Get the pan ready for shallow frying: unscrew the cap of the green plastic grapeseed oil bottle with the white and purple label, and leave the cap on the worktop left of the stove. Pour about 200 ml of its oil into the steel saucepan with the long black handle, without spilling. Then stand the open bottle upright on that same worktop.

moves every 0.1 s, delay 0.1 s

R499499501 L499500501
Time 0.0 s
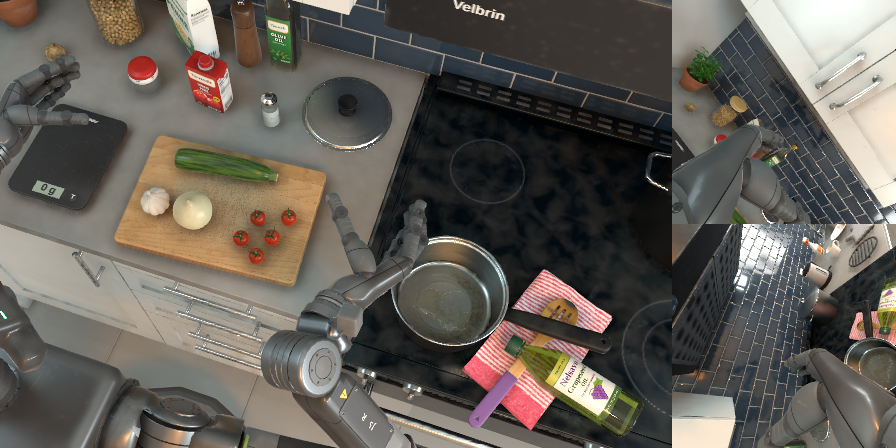C564 R513705359494489599593536510096t515488623i521606624m504606625r487607622l472604602e525764279 L402724416594500534533490406096t515512623i521394624m504394625r487393622l472396602e304760404

hold
Li501500500r500511501l500502501
Li502500500m501500500r500542494l502524507
Li502500500m502500500r502563467l506554496
Lr503550448l507561468
L499499500l505538455
Ll501511465
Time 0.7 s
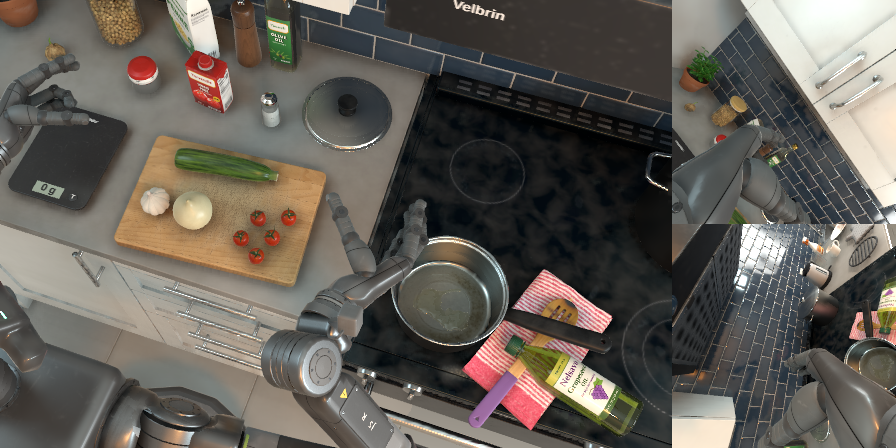C564 R513705359494489599593536510096t515488623i521606624m504606625r487607622l472604602e525764279 L402724416594500534533490406096t515512623i523395624m506394625r489457590l477451597e304760404

Ll500500486
Lr500500495l501500495
Ll501499497
L500501500499501500500r500500498l501500498
L502502499498502500500r500500499l500499499
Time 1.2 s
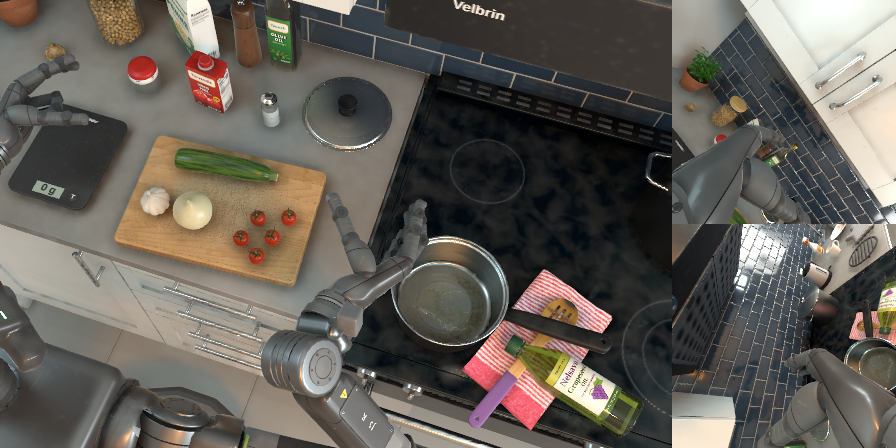C564 R513705359494489599593536510096t515488623i521606624m504606625r487607622l472604602e525764279 L402723416594500534533490406096t515512623i523394624m506394625r490460567l479462561e304759404

L504503498496504500500
L506505496495506500500e499499499
L508507494493507499500e498498499
L510507491492509499500e498498499
L511508489490510499500e499500500
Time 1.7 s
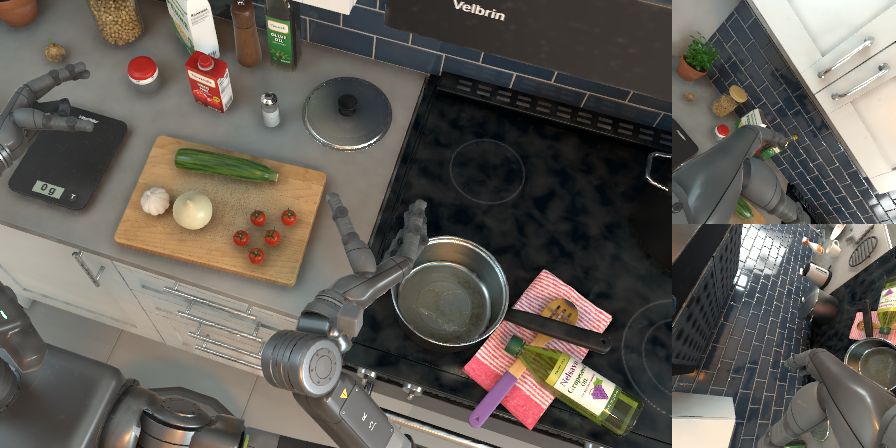C564 R513705359494489599593536510096t515488623i521606624m504606625r487607622l472604602e525764279 L405726414597502526526483405096t515512623i523394624m506394625r490460566l479461560e304759404

L512509487488511499500e498499500
L513510485486513498500e498500499
L513509482485514497500e497499498
L512508479482515497500e497500499
L511506476480516496500e497498498
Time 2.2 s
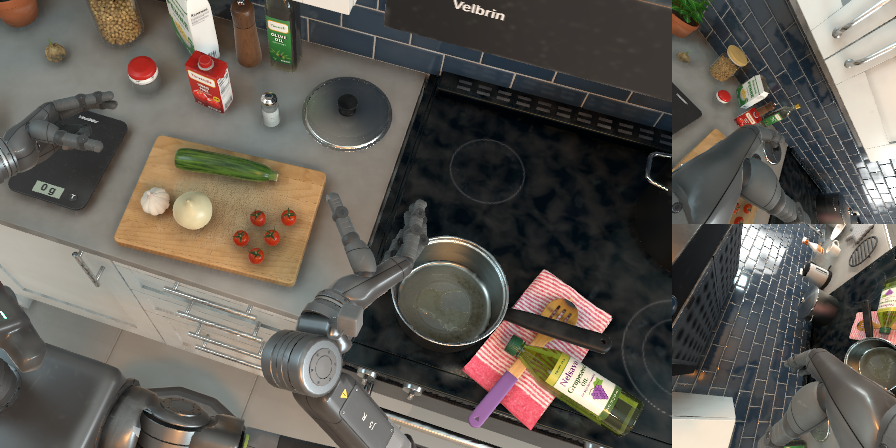C564 R513705359494489599593536510096t515488623i521606624m504606625r487607622l472604602e525765279 L413731405600502505505462408096t515512623i523394624m506394625r490460566l479461560e304759403

L511503472478517495500e497499499
L509500470476517495500e497499499
L507496469474517494500e498500499
L505491469472517493500e497500499
L503486469469517492500e497500499
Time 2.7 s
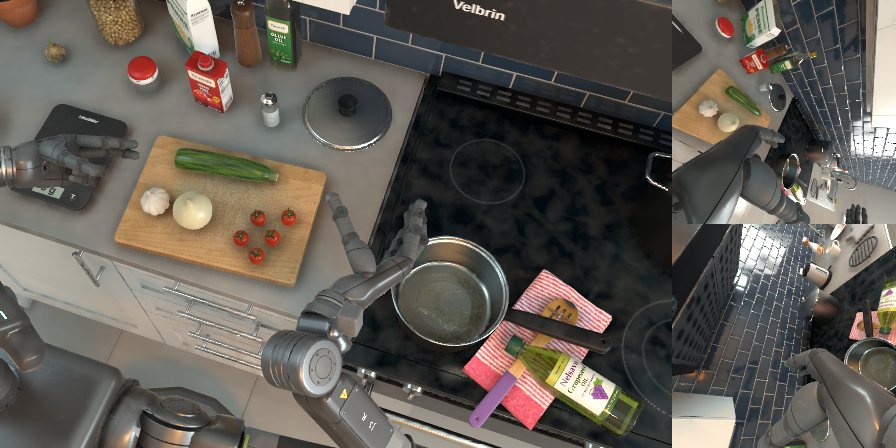C564 R513705359494489599593536510096t515488623i521606624m504606625r487607622l472604602e525764279 L418731390597490478477430432096t515512623i523394624m506394625r490460566l479461560e303759403

L500480470467516491500e497498498
L498474472465515490500e496497498
L495469476463515490500e497500499
L492464482461514490500e497500499
L490459489459513489500e496499498
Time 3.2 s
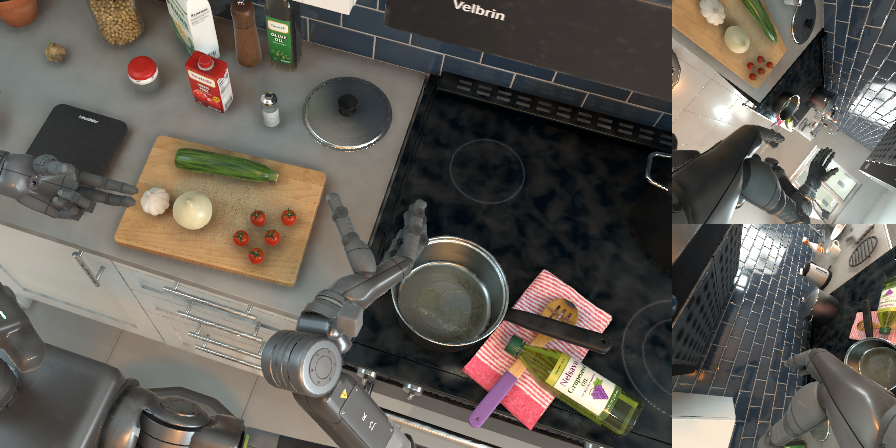C564 R513705359494489599593536510096t515488623i521606624m504606625r487607622l472604602e525765279 L418720374585458468453412491096t515512623i523394624m506394625r490460566l479461560e301758402

L489457497458512489500e496499498
L488455505456511489500e499500499
L486456513455510490500e499501499
L486458521455509490500e498501499
L486461529454508491500e499500499
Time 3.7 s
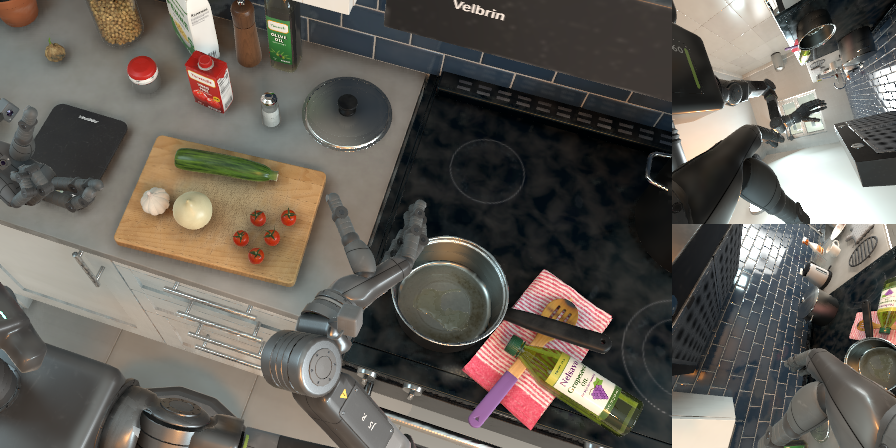C564 R513705359494489599593536510096t515488623i521606624m504606625r487607622l472604602e525765279 L413699374572431493445437555096t515512623i523394624m506394625r490460566l479461560e299756401

L487466535453507492500e499502500
L487472539452506492500
L489479541453506493500
L492486542454505495500e499498500
L494494542454505497500e502499501
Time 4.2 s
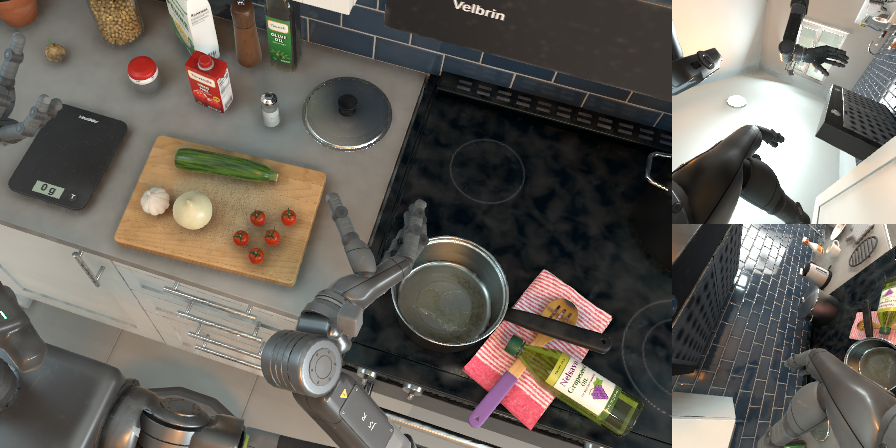C564 R513705359494489599593536510096t515488623i521606624m504606625r487607622l472604602e525764279 L406681394564439547451514586096t515512623i523394624m506394625r490460566l479461560e298756401

L497503540455504499500e502498501
L499511537456503500500
L500517532457503501500
L500523528459503502500e501498500
L501527523460502504500e502498501
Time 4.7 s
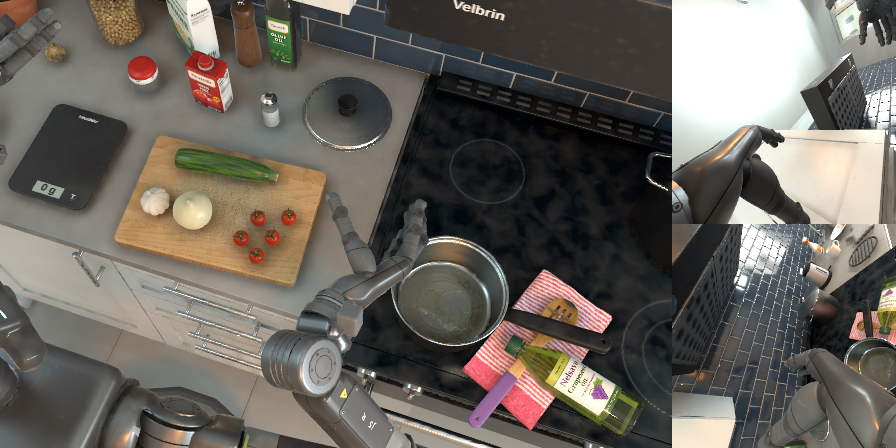C564 R513705359494489599593536510096t515488623i521606624m504606625r487607622l472604602e525764279 L405686414568488573456573553096t515512623i523394624m506394625r490460566l479461560e298753401

L502530517463502505500e500496500
L501531510465502506500e499494499
L500532505466502507500e500496500
L499530500469503508500e501496500
L499530497472503508500
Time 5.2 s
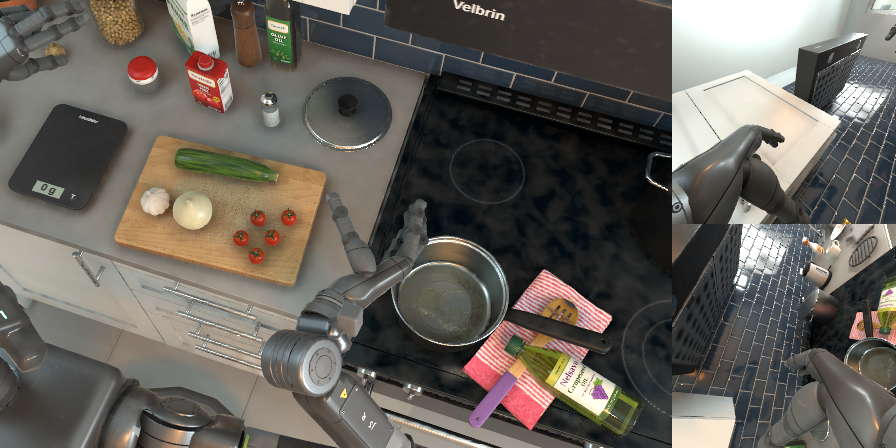C564 R513705359494489599593536510096t515488623i521606624m504606625r487607622l472604602e525764279 L406703421569540560450587500096t515512623i523394624m506394625r490460566l479461560e298752401

L498529494474502509500
L497526491476502509500
L496523489478502508500
L495520488481502508500
L495518488484502507500
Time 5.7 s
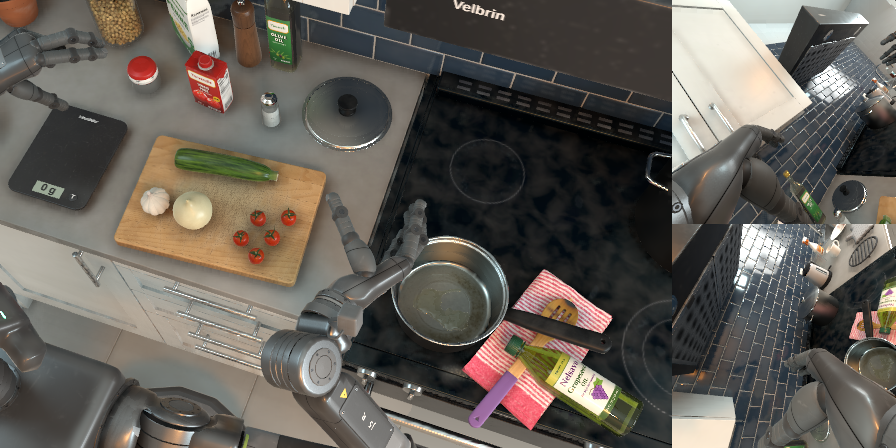C564 R513705359494489599593536510096t515488623i521606624m504606625r487607622l472604602e525765279 L405719417563571532438570466096t515512623i523394624m506394625r490460566l479461560e298750400

L495515489486502507500
L495513490488502506500
L496509492490502505500
L496507494492502504500
L497504496495501503500
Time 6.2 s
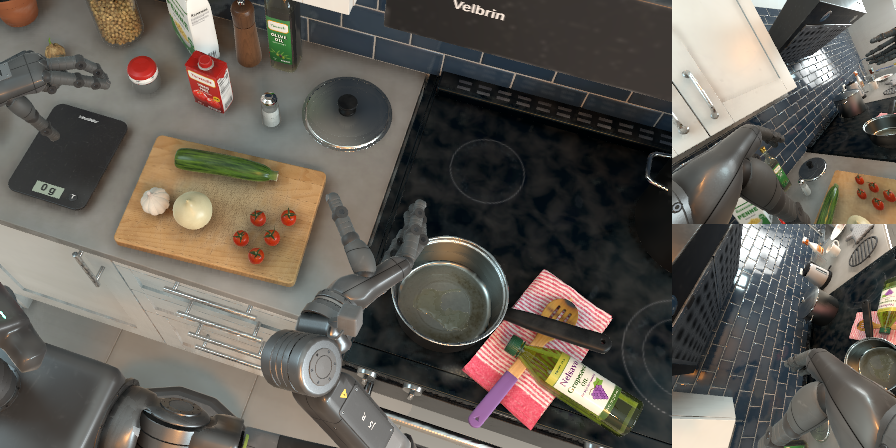C564 R513705359494489599593536510096t515488623i521606624m504606625r487607622l472604602e525765279 L403727410555583511429553453096t515512623i523394624m506394625r490460566l479461560e298749400

L498502497
L499501499499500500500
L499500500
hold
hold
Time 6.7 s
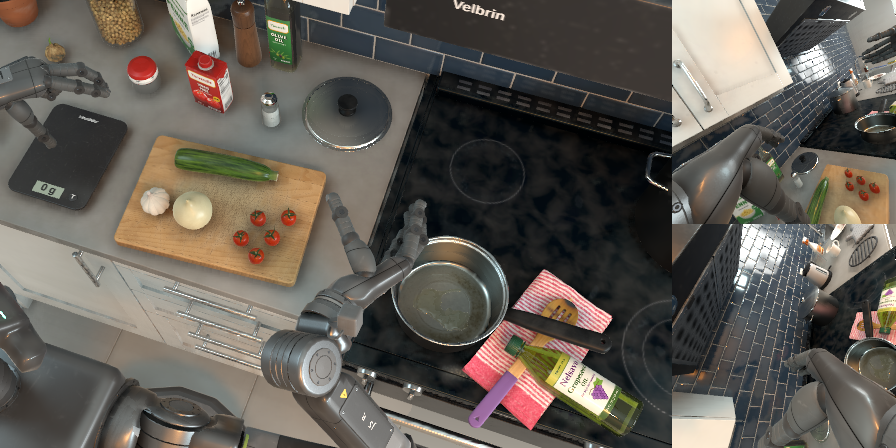C564 R513705359494489599593536510096t515488623i521606624m504606625r487607622l472604602e525765279 L402729408553585507428549451096t515512623i523394624m506394625r490460566l479461560e298749400

hold
hold
L498499501
hold
hold
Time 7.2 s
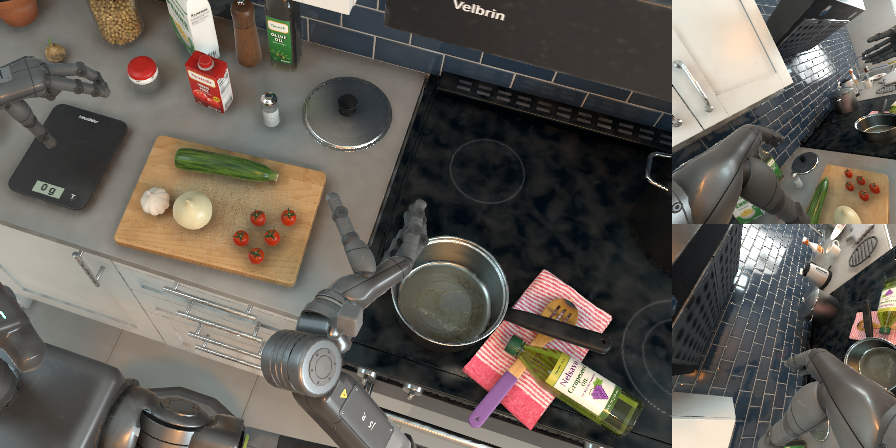C564 R513705359494489599593536510096t515488623i521606624m504606625r487607622l472604602e525765279 L402728409553585507428549451096t515512623i523394624m506394625r490460566l479461560e298749400

hold
R502502499498499499500
R506505497496499497500
R512510495493498494500
R517514493491497492500t500501500r500499500
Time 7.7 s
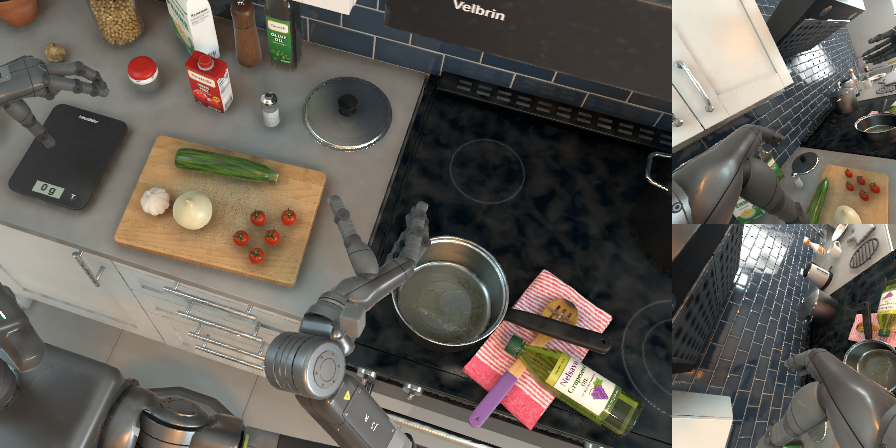C564 R514706358492492599593535510096t515488623i521606624m504606625r487607622l472604602e525767280 L402728409553585507428549451096t515512623i523394624m506394625r490460566l479461560e297749400

R522518491488496489500i500499500m500499500
R526521490486495488500m500498500l500499500
R527523490485495487500m500499500
R527523490485495487500m500499500r500499500l500499500
R526522490485496487500l500498501
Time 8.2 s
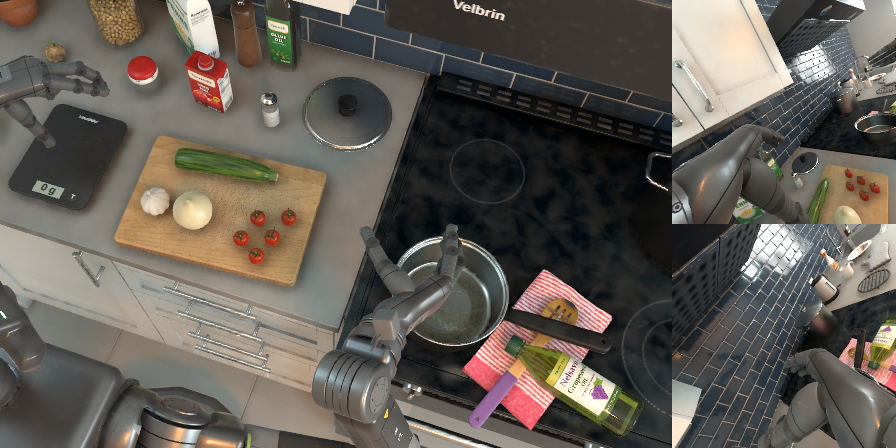C564 R524715354486512598597521511096t515489623i521604624m504605625r487606622l472603603e522780285 L402728409553585507428549451096t515512623i523394624m506394625r490460566l479461560e297749400

R526522490485496487500t500501501i500499501m500499500 L499499501
R525522490485495487500
R526522490485495487500m500499500r500499500l501499501
R526522490485495487500
R526523490485496486500t500501500i500499500m500499500l500499501
